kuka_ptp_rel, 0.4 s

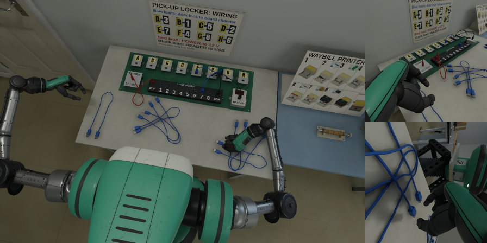R joints 21 60 -13 101 116 -108 -155, 364 -260 47, 15 69 -71, -98 21 -1, 17, tips 15 24 124, 15 70 125, 7 43 74, -10 40 66, -21 40 59. L joints 77 98 -65 89 143 -74 -25, 423 430 215, -19 -58 -79, -92 38 -5, 9, tips 15 -29 124, 15 -64 126, 7 -43 74, -10 -40 66, -21 -39 59. Torso joints 207. Base. Camera 98 -89 1061, 31 6 -95, 17 -98 0

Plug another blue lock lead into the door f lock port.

R: PTP_REL {A1 0.70, A2 -2.71, A3 -3.54, A4 -1.01, A5 -4.75, A6 1.09, A7 -0.42}
R: GRIP(17.3)
L: PTP_REL {A1 0.01, A2 0.04, A3 0.00, A4 0.05, A5 0.01, A6 0.01, A7 0.01}
L: GRIP(9.4)
